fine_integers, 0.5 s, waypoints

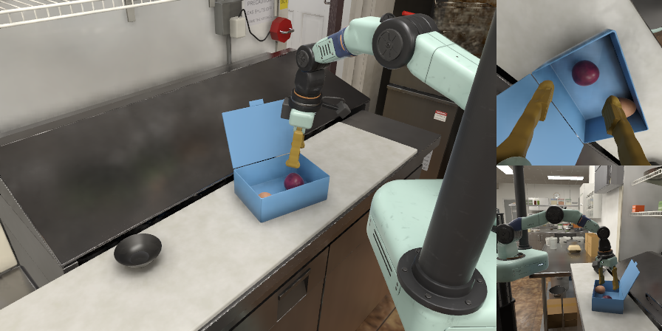R 419 236 1030, 11 8 -99, -96 25 -9, 64. Camera -359 351 1476, 85 -1 -53, -1 -100 0
41859,23628,102985,-18377,23759,-77,6408

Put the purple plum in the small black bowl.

41811,23733,95201,-18985,23721,-194,6408
